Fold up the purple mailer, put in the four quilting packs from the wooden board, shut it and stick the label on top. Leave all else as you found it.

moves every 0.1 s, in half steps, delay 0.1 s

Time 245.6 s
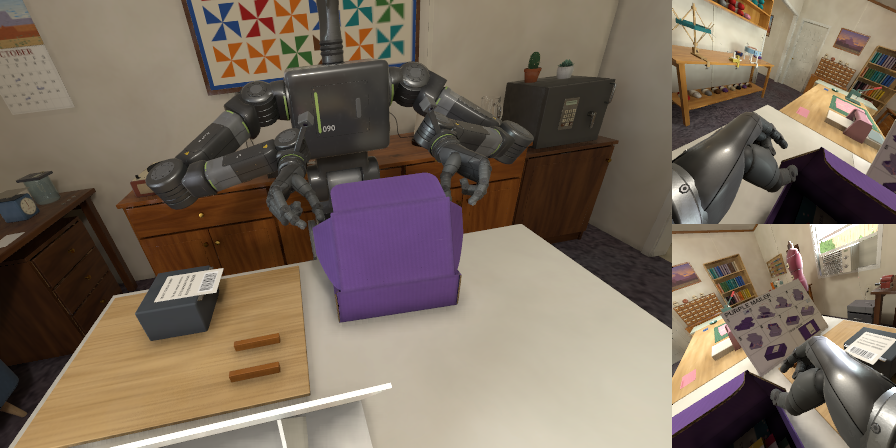C529 R482570375557553438432489428017t515525624i515569625m506544574r490540566l479539560e395563423 L551570383460553426416511553017t515476624i515431625m506457574r490460566l479461560e613572471

R516514481 L488512477
R507504496
hold
Rt501504500i500498500 Lt500498500i500502500
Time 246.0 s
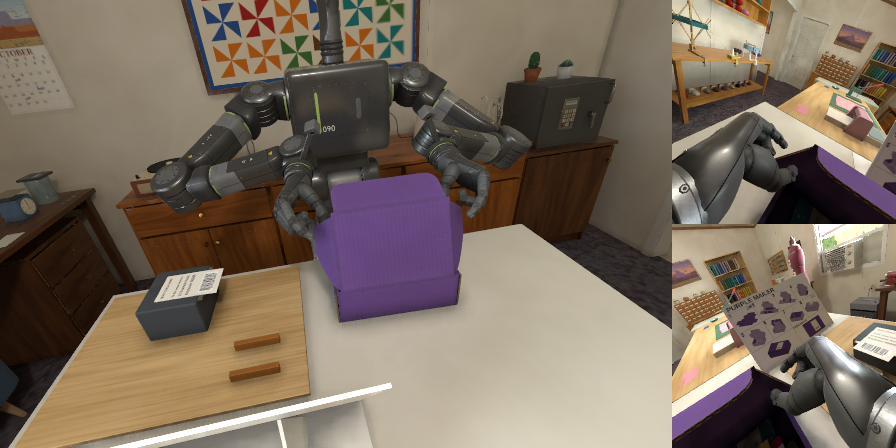C529 R484572372558553438432490427017t515525624i515569625m506544574r490540566l479539560e397564422 L550572380459554426416510554017t515476624i515431625m506457574r490460566l479461560e611574469

Rt501506500i500496500 Lt500495500i500505500
Rt500506500
Rt500505500i500496500 Lt500496500i500505500
Rt500504500i500496500 Lt500497500i500505500
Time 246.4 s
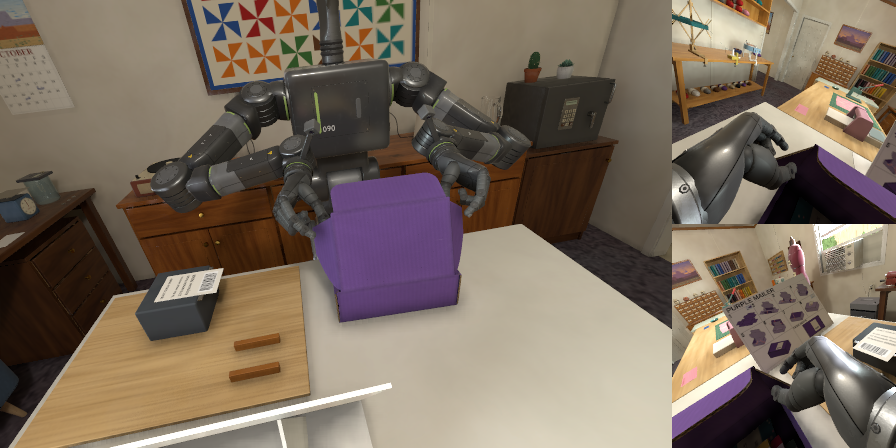C529 R484572372558553438432490427008t515531624i515565625m506544574r490540566l479539560e397564422 L550572380459554426416510554009t515471624i515436625m506457574r490460566l479461560e611574469

Rt500504500i500496500 Lt500497500i500505500
Rt499504500i500496500 Lt500497500i501505500
Rt499504500i500496500 Lt500496500i501505500
Rt500504500i501496500 Li501505500
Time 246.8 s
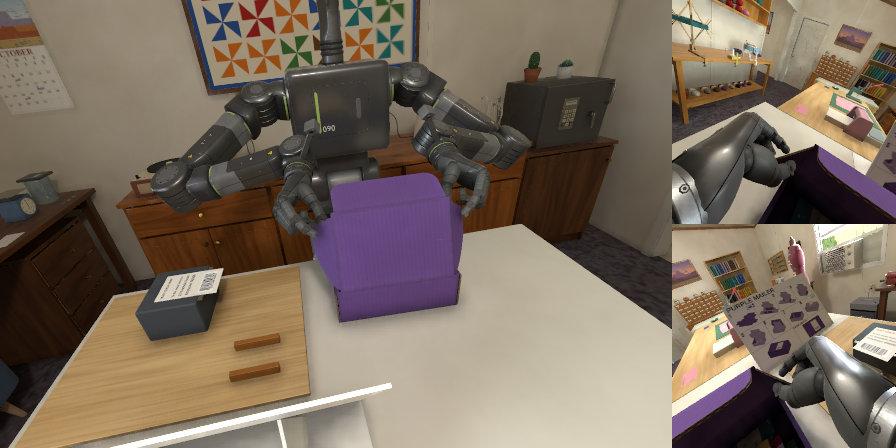C529 R484572372558553438432490427002t515536624i516560625m506544574r490540566l479539560e397564422 L550572380459554426416510554003t515468624i516442626m506457574r490460566l479461560e611574469

Rt500505500i500495500 Lt499496500i500505500
Rt500505500i500495500 Lt499496500i500505500
Rt500504500i500495500 Lt500496500
Rt501505498i501495498 Lt500496500
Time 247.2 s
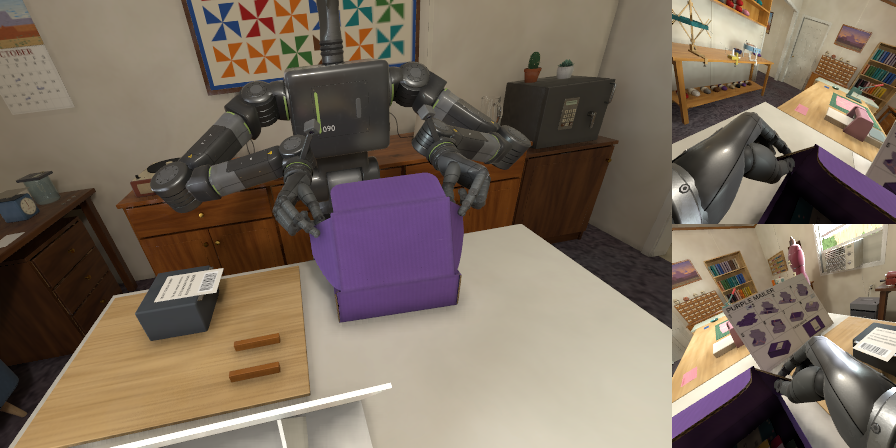C529 R484572372558553438432490427000t515540625i516556626m506544574r490540566l479539560e397564422 L550571380459554426416510553000t515463624i516447626m506457574r490460566l479461560e611574469

Rt502517493i503484493m500500497r500500497l500500498 Lt501494498i501508497
Rt503527487i505474487 Lt502483493i504520491m500500498r500500497l500500498
Rt504530485i506472485m500500497r500500497l501500497 Lt504473487i506529485m500500497
Ri506472484m500500497r500500497 Lt504471486i506529484m500500497r500500497l501500497
